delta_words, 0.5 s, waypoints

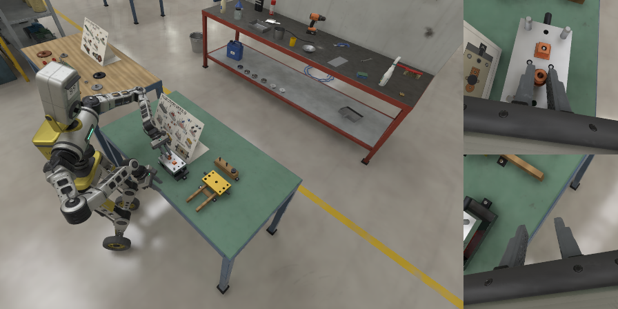R -308 1098 674, 50 87 2, 5 0 -100, 38. L -309 1148 927, 52 70 -48, -68 0 -73, 18. Base. Camera 2108, 5 77 64, 100 -7 0

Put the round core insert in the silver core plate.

R right 0 open 1 L down 14 tipaway 0 close 18 B500500500
